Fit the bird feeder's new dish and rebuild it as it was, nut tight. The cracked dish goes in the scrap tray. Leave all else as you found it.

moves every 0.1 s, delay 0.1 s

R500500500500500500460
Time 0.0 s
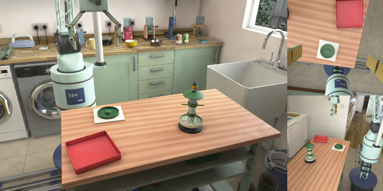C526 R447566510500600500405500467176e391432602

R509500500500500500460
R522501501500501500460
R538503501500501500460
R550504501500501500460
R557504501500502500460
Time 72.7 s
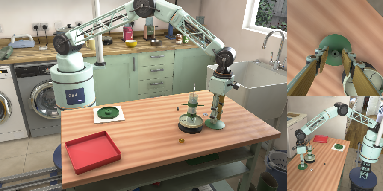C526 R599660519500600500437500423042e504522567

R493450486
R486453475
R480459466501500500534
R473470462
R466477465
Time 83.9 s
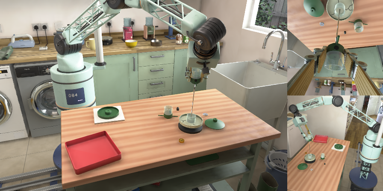C526 R563598512506574567400500509049e474510535

R465499488
R455515485
R451527484
R455535485499499501500
R463543487
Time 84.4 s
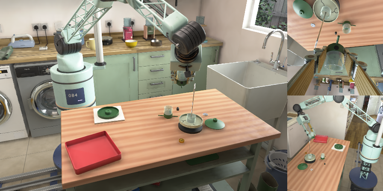C526 R542606505508572569401501510049e463503529

R471550490
R479556492
R484558495
R487559496
R491559497
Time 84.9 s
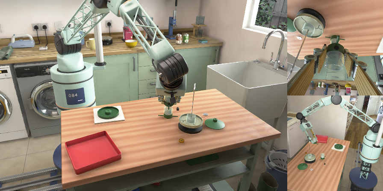C526 R531634501506572569400500509049e462513522

R494559498
R496558498
R498552499
R499544499
R500532500
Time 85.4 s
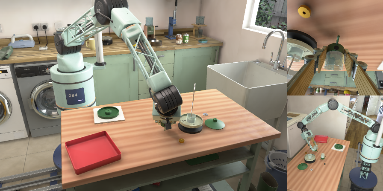C526 R529662500506572569400500509049e466529515

R500521500
R500510500
hold
hold
hold
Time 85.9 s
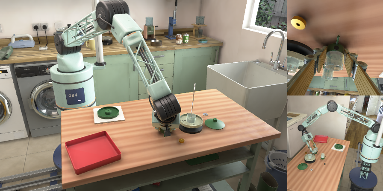C526 R529668500506573568400500509049e467531514

R500501501500500500521
hold
hold
hold
R500499500
hold
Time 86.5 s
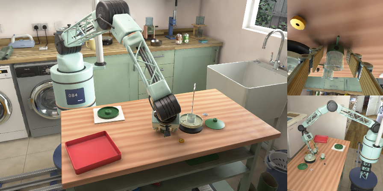C526 R529668500506573568400500509070e467531514

hold
hold
R499491492
R499481483
R501469473
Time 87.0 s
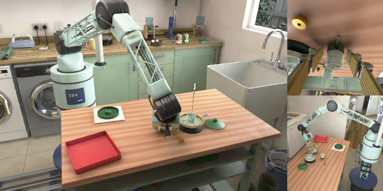C526 R529664497506573568400500509070e466530514

R505464471
R514464476
R523468486501500500505
R535479501
R542489514
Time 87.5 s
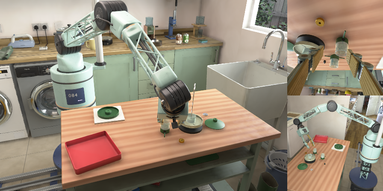C526 R538648488506573568400500509070e467533514

R545499526
R544505531
R542510534
R539513533
R529517531
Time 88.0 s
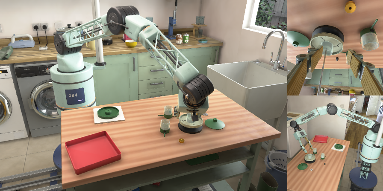C526 R559650503505573568400499508075e480539522

R519518527
R510517520
R504513513
R501507507
hold
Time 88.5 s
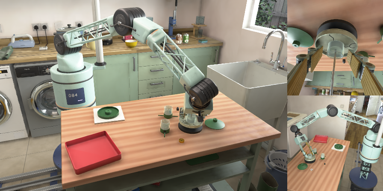C526 R564657513506573568400500509075e484539526

hold
R499500499500500500469
hold
hold
hold
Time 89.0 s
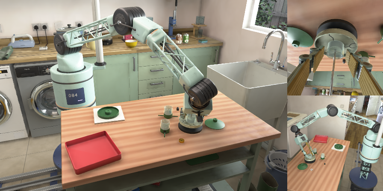C526 R564657512506573568400500509052e484539526

hold
hold
hold
R501501500500500500495
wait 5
R500487500
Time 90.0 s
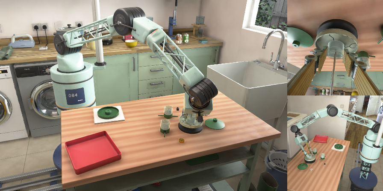C526 R564657512506573568400500509047e484539526

R500472500
R499457500499500500500
R500451501
R500448500
R500448500
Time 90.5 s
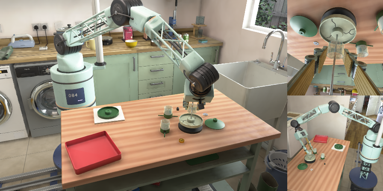C526 R564637512507574567400500509047e481526530

R500449500
R500449500
R500449500
R500450500
R500449500
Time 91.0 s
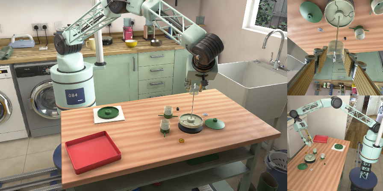C526 R564610512506574567400500509047e477514534

R498453500
R489463503
R476475506
R461490510
R450502512
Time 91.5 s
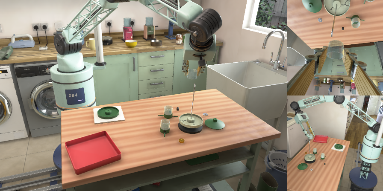C526 R555594515507573568400501509047e469500537

R446510514
R445514513
R446517514
R447519514
R447520513
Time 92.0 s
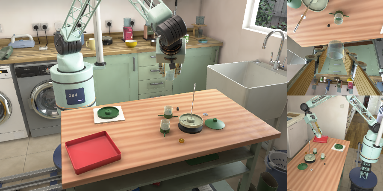C526 R528601522509572568401502511047e453482541

R447521513
R447522513
R448523513
R448523512
R449524512
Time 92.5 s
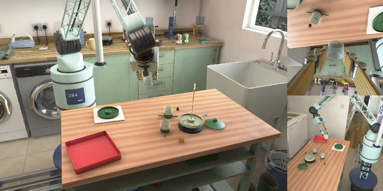C526 R501613528508573568401502510047e440474542

R449525513
R450526512
R450527512
R450529512
R452531512
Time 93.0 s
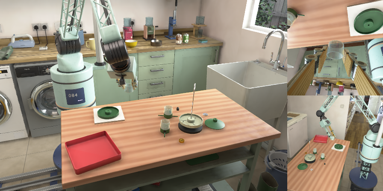C526 R475626535508572568401502510047e431471538

R453532511
R455535511
R458538510
R463543508
R470546507
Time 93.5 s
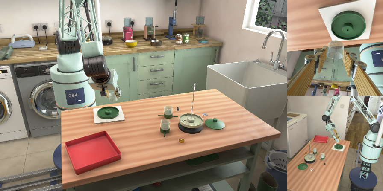C526 R453644540508572569401501510047e424477528

R481542504
R492532502
R498518500
R500506500
hold
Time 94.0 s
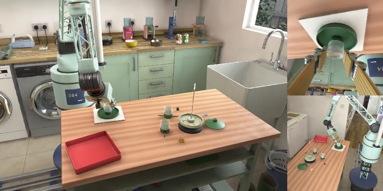C526 R448658542506573568400500509047e426486520

hold
R500505500
R500510500
R500514500
R500512500
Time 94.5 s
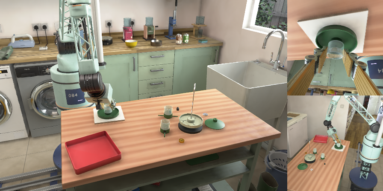C526 R448661542506573568400500509047e427488519

R500507500
hold
hold
R500500500500500500521
hold
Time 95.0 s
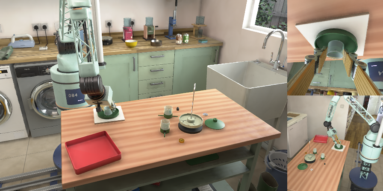C526 R448663542506573568400500509047e427489518

hold
hold
hold
hold
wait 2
R500490490
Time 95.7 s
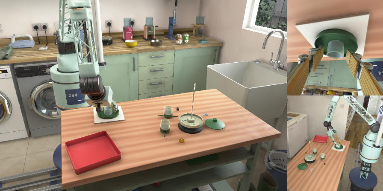C526 R448663542506573568400500509068e427489518

R501479479
R508469469
R517467464
R529469463
R537473465
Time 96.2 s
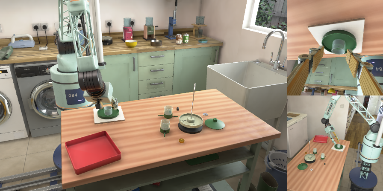C526 R453651529506573568400500509068e425484522

R545478469
R549482473
R552487476
R554491478
R556493480
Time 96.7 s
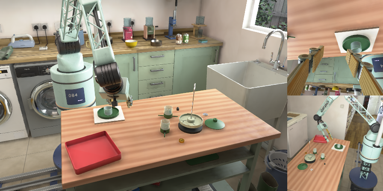C526 R477641514504573568400499508068e437489523

R556494482
R557496483
R558497484
R558498486
R558499487
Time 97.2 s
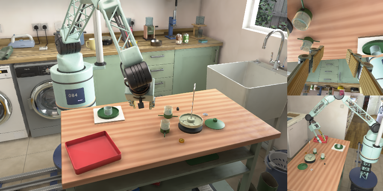C526 R505638505504573568400498508068e452502522

R559501488
R559504489
R559506491
R559508494
R559512498
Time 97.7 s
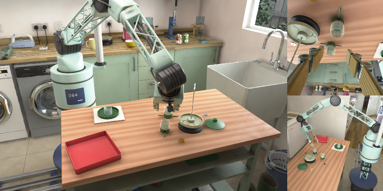C526 R535639500504573568400498507068e468521521

R557517503
R553524511
R546530518
R532533524
R520532525
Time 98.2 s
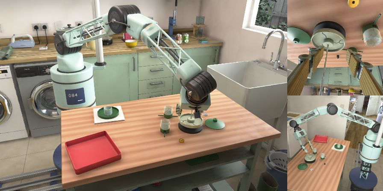C526 R561650504504573568400498507068e482541524

R509524522
R504516515
R501507507
hold
hold
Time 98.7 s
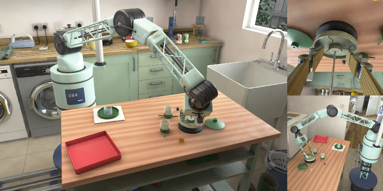C526 R564659513506573568400500509068e484540526

R500500500500500500465
hold
hold
hold
hold
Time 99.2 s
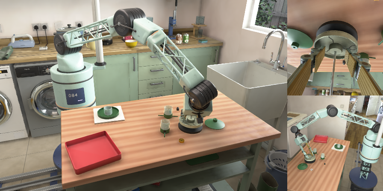C526 R564659513506573568400500509047e484540526

hold
hold
hold
R500500500500500500490
hold
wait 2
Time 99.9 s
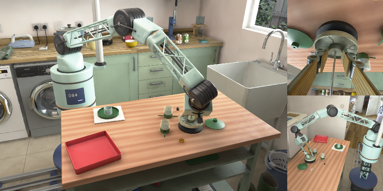C526 R564659513506573568400500509039e484540526

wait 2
R500486500
R500471500
R500456500
R500451500
R500447500
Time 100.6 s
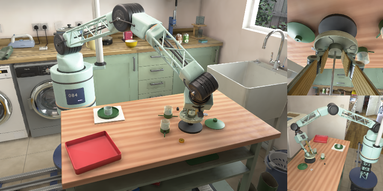C526 R564647513506573568400500509039e482530529

R500447500
R500449500
R500448500
R500448500501500500500
R500448500
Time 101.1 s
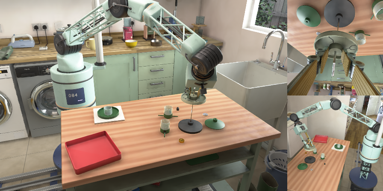C526 R564619512506574567400500509039e478517533

R500450500
R498453499
R489462495
R477474489
R462489482
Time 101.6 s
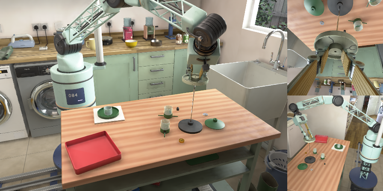C526 R562596511506574567400500509039e472508535

R452500478
R447508476
R447512476
R448514476
R449516476
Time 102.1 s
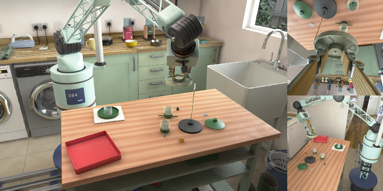C526 R537598500508572569401501510039e457500528

R449517476
R450518477
R450518477
R449519477
R449520477
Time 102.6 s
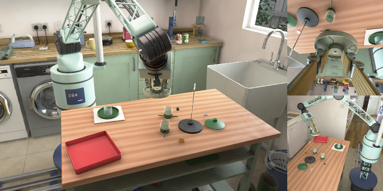C526 R511607488508572569401501510039e444498520

R450521476
R451522477
R451523477
R451524478
R452526478
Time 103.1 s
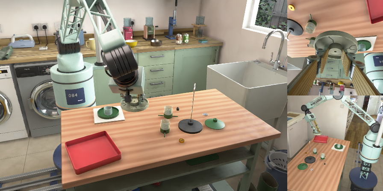C526 R486618476508572569400501510039e432501510

R453527478
R454529478
R455531478
R456534479
R459538481
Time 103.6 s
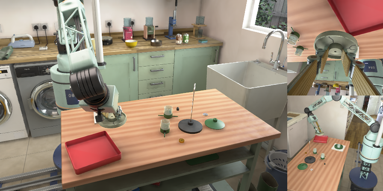C526 R462632464507572569400501510039e420510500

R462541483
R468546485
R473549487
R483547491
R491541495
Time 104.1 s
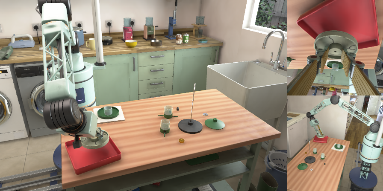C526 R445655457507572569400501509039e412526489

R497530498
R500521500
R501511500
hold
hold
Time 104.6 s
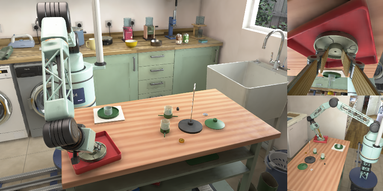C526 R443666456506573568400500509039e413531487

hold
R500500499500500500521
hold
R500500500
hold
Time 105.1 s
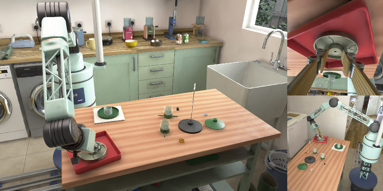C526 R443666456506573568400500509047e413531487

hold
hold
hold
hold
R499492495
R499483493
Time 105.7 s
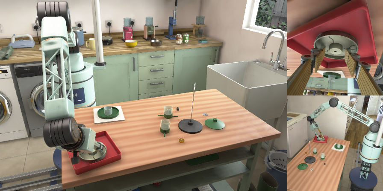C526 R443665455506573568400500509060e413531487

R500476506
R501475525500500500540
R502476541500500500540
R503477549500500500540
R503481554501500500540
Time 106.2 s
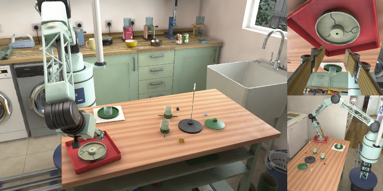C526 R444654468507574567400500510072e413513496

R503483554501499501540
R504485554501499501540
R504486555501499500540
R503490556501500500538
R504494556
